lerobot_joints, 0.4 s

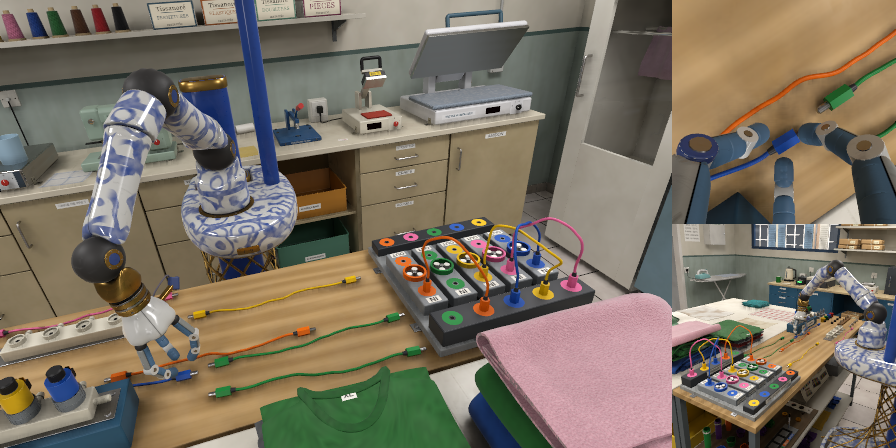R joints 16 48 -6 87 22 53 -65, 557 -126 40, 0 24 -97, 87 47 12, 30, tips 0 -23 147, 20 12 147, -20 11 147. Torso joints 584. Base. Camera 1168 50 612, -85 21 -48, 28 96 -7
{"j1.pos": 16.2, "j2.pos": 47.9, "j3.pos": -6.5, "j4.pos": 86.8, "j5.pos": 22.5, "j6.pos": 52.7, "j7.pos": -64.8, "grip.pos": 21, "thumb_x.pos": 0.0, "thumb_y.pos": -23.1, "thumb_z.pos": 146.9, "index_x.pos": 19.8, "index_y.pos": 11.6, "index_z.pos": 146.7, "middle_x.pos": -19.7, "middle_y.pos": 11.3, "middle_z.pos": 146.7, "t1.pos": 584.5, "forward.pos": 0.0, "left.pos": 0.0, "turn_left.pos": 0.0}

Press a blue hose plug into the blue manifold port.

{"j1.pos": 16.0, "j2.pos": 51.6, "j3.pos": -6.2, "j4.pos": 83.6, "j5.pos": 22.8, "j6.pos": 52.0, "j7.pos": -63.8, "grip.pos": 21, "thumb_x.pos": 0.0, "thumb_y.pos": -23.3, "thumb_z.pos": 147.1, "index_x.pos": 19.9, "index_y.pos": 11.6, "index_z.pos": 147.1, "middle_x.pos": -20.0, "middle_y.pos": 11.4, "middle_z.pos": 146.8, "t1.pos": 584.5, "forward.pos": 0.0, "left.pos": 0.1, "turn_left.pos": 0.0}
